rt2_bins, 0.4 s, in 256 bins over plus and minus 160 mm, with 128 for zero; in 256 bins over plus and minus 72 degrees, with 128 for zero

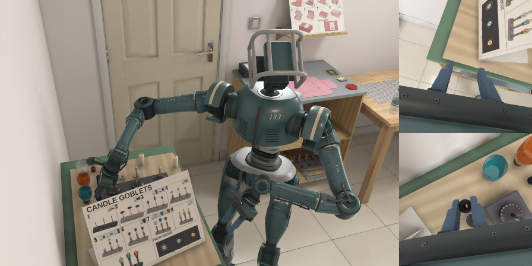R 537 -519 981, 23 -40 -89, -84 -54 2, 20. L 438 25 986, 46 -40 -79, -65 -76 1, 45. Base. Camera 1437 385 2115, -74 -37 -56, -46 89 3

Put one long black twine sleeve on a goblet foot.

0 129 141 146 129 129 154 230 128 128 128 128 128 128 150 128 128 128
